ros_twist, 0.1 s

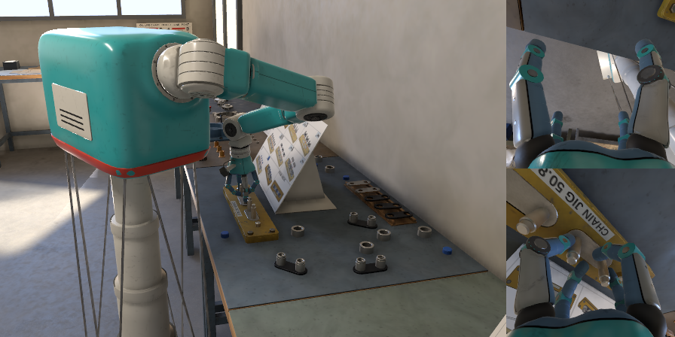R 338 -53 46, 8 1 -100, 49 87 5, 58, tips 0 -35 123, 12 0 116, 0 37 124, -12 0 116. L 324 229 142, -1 0 -100, 50 -87 -1, 126, tips 0 73 123, 73 0 123, 0 -73 123, -73 0 123. Base. Camera -523 -1038 597, 64 69 -34, 74 -68 -1

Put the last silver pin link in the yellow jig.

right_twist: {linear: {x: 0.006, y: 0.004, z: 0.006}, angular: {x: 0.03, y: 0.04, z: 0.01}}
right_gripper: {position: 0.043}
right_thumb: {thumb_x: 0.000, thumb_y: 0.000, thumb_z: 0.000}
right_index: {index_x: 0.000, index_y: 0.000, index_z: 0.000}
right_middle: {middle_x: 0.000, middle_y: 0.000, middle_z: 0.000}
right_ring: {ring_x: 0.000, ring_y: 0.000, ring_z: 0.000}
left_twist: {linear: {x: 0.000, y: 0.000, z: 0.000}, angular: {x: 0.00, y: 0.00, z: 0.00}}
left_gripper: {position: 0.126}
left_thumb: {thumb_x: 0.000, thumb_y: 0.000, thumb_z: 0.000}
left_index: {index_x: 0.000, index_y: 0.000, index_z: 0.000}
left_middle: {middle_x: 0.000, middle_y: 0.000, middle_z: 0.000}
left_ring: {ring_x: 0.000, ring_y: 0.000, ring_z: 0.000}
cmd_vel: {linear: {x: 0.000, y: 0.000}, angular: {z: 0.00}}
